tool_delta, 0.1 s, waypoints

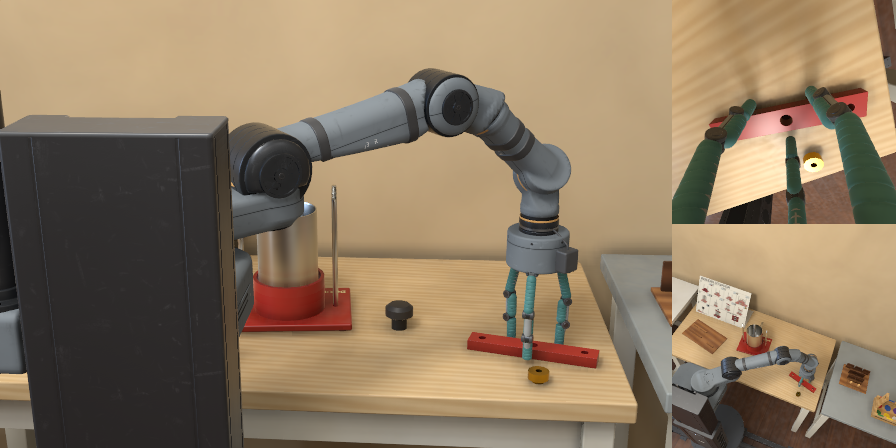R 323 701 1487, 0 100 0, 99 0 15, 78. Base. Camera 723, 0 31 95, 100 1 0

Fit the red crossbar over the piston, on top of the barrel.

R500501503499500500500 B500500500
